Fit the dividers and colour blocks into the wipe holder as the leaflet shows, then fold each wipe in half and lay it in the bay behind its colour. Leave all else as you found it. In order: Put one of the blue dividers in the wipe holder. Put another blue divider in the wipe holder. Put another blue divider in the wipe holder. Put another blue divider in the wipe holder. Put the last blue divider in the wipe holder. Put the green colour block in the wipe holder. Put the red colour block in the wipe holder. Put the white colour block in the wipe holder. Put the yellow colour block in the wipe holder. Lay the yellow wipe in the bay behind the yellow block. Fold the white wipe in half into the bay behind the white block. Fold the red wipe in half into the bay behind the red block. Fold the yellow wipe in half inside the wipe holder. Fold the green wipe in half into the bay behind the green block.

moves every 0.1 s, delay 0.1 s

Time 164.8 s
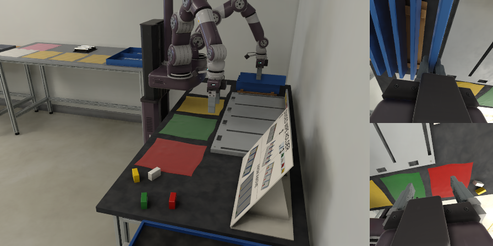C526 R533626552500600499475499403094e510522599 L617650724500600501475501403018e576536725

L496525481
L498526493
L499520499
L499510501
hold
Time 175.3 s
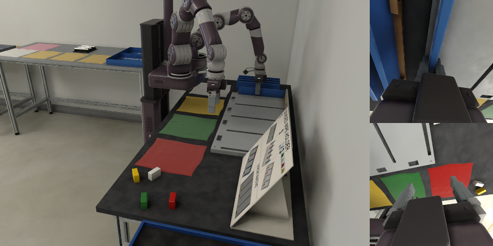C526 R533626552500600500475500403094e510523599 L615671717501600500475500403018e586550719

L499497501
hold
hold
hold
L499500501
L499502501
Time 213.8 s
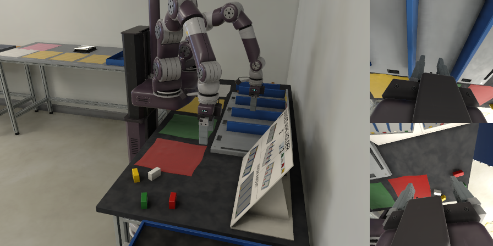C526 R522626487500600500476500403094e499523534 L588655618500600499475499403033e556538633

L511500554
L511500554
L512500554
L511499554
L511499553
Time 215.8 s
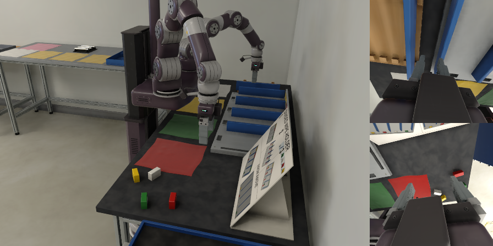C526 R522626487500600500476500403094e499523534 L611655729500600499475499403033e565554698

L508503540
L505510525
L501515511
L499511503
hold
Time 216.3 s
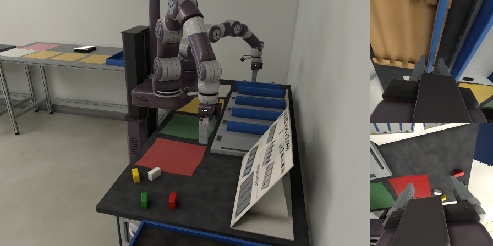C526 R522626488500600499476500403094e499523534 L613660743500600499475499403033e566567707

hold
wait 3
L499499499
hold
L499498499
hold
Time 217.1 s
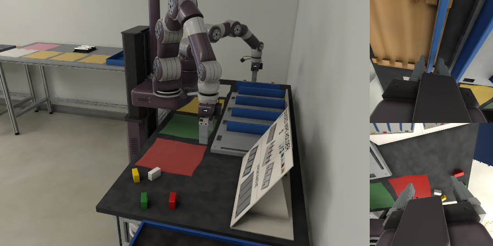C526 R522626487500600499476499403094e499523534 L614660743500600499475500403033e566568707

L499499499
hold
L499502500
L499508500
L499514499
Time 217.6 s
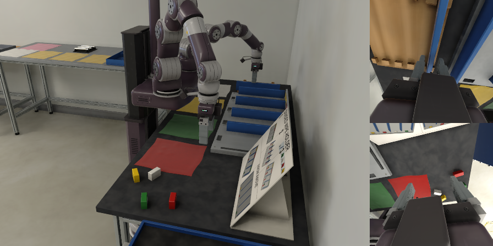C526 R522626487500600499476500403094e499523534 L614661743500600499475499403033e566568707

L498518499
L498518499501500500500
L499513500
L499508499
hold
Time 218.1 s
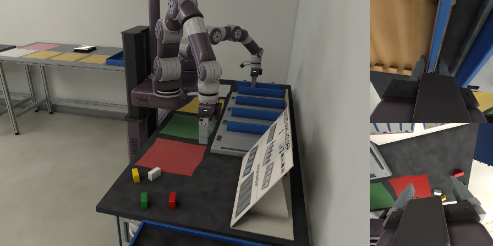C526 R522626488500600499476499403094e499523534 L614670743500600500475500403033e568574707

hold
hold
L499499500500500500467
hold
hold
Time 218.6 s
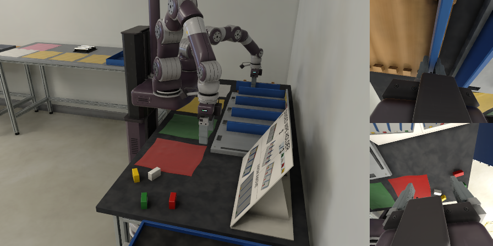C526 R522626487500600499476500403094e499523534 L613670743500600500475500403018e568575707

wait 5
L499487500
L499474500
L499457499
L497450494
L494458477
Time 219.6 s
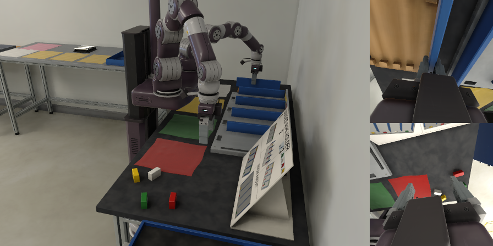C526 R522626488500600499476499403094e499523534 L613661743500600500475500403018e566567706

L490474460
L487488450
L486495446
L486498445
L486498445
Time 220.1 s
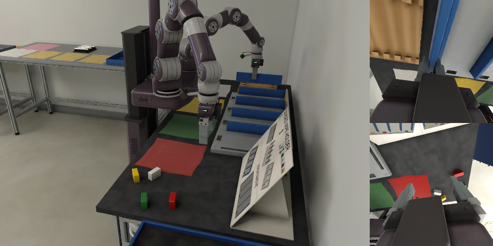C526 R522626487500600499476499403094e499523534 L609649723500600501475501403018e563548694

L485498445
L485499445
Re500501500 L486499445e498484472
L486499445
L486499445
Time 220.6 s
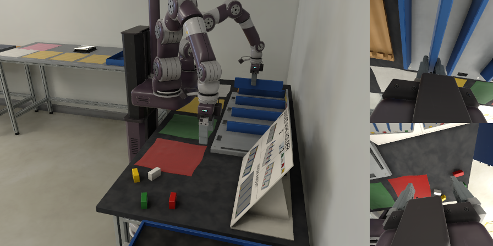C526 R522626487500600500476500403094e499523534 L602649694500600501475501403018e561538679

L485499445498500500500
L486498445
L486499445
L486499446
L485499446
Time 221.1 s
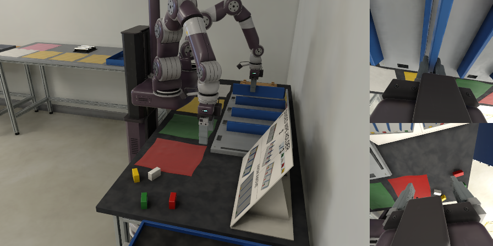C526 R522626487500600499476499403094e499523534 L596649665500600501475501403018e558533662

L485499445
L486499445
L486499445
L486499446
L486499445
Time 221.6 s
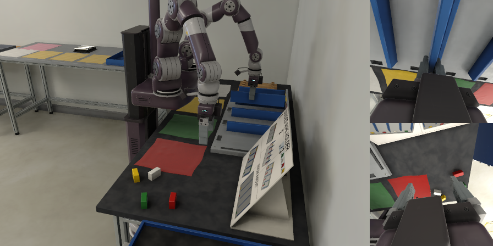C526 R522626487500600499476499403094e499523534 L589649636500600501475501403018e555532645

L486498445
L485499446
L486499445
L485499446
L486498446
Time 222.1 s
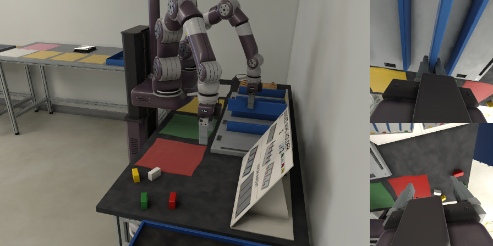C526 R522626487500600499476500403094e499523534 L583649607500600501475501403018e550534628

L486498446
L485499445
L485499445
L486499446
L486499447498500500500
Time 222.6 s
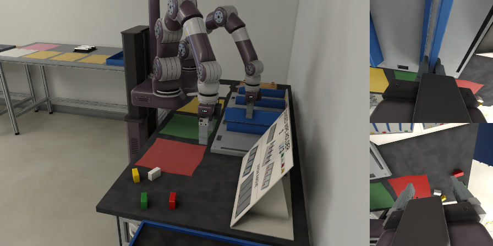C526 R522626487500600500476500403094e499523534 L576649577500600501475501403018e545541613

L486499447
L486500447
L486504449
L490517463
L495529479
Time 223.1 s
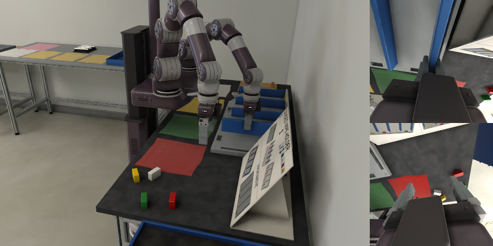C526 R522626487500600499476500403094e499523535 L570651549500600501475501403018e541554598

L498530492
L500522498
L500511501
hold
hold
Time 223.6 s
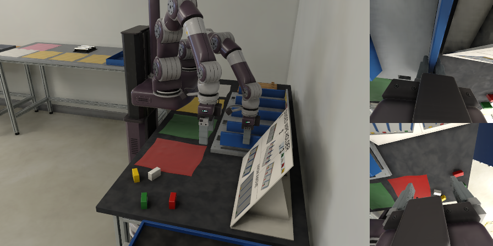C526 R522626487500600500476500403094e499523535 L569663543500600500475500403018e542566593

hold
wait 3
L500498502
hold
hold
hold
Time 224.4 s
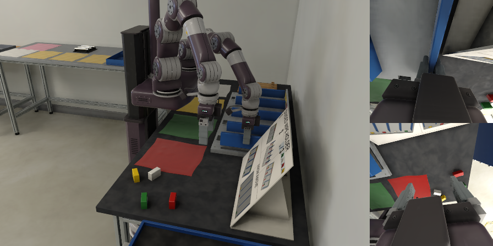C526 R522626487500600500476500403094e499523535 L569663544500600500475500403018e542565593

L499499501
L500500501
L501501501
L502502501
L501504500
L500504501
